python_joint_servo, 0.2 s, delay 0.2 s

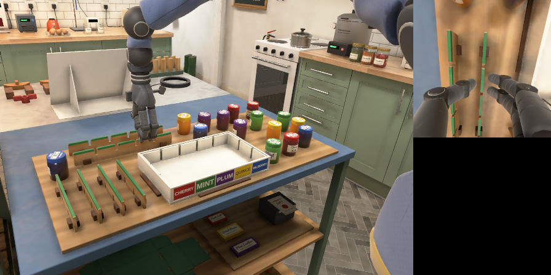R joints -32 113 -1 94 -54 16 -16, 586 -793 71, 0 0 -100, -52 85 0, 23, tips 0 -24 176, 15 22 178, -15 22 178. Torso joints 712. Base. Camera 424 172 525, -5 -90 -43, -100 3 5
arm.servo_j([-0.556, 1.964, -0.014, 1.645, -0.943, 0.282, -0.272])
arm.gripper.move(0.023)
arm.move_thumb(0.000, -0.024, 0.176)
arm.move_index(0.015, 0.022, 0.178)
arm.move_middle(-0.015, 0.022, 0.178)
torso.move(0.712)
base.move(0.000, 0.000, 0.000)

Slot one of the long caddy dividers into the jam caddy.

arm.servo_j([-0.614, 1.951, 0.006, 1.637, -0.903, 0.259, -0.268])
arm.gripper.move(0.011)
arm.move_thumb(0.000, -0.018, 0.176)
arm.move_index(0.015, 0.015, 0.178)
arm.move_middle(-0.015, 0.014, 0.178)
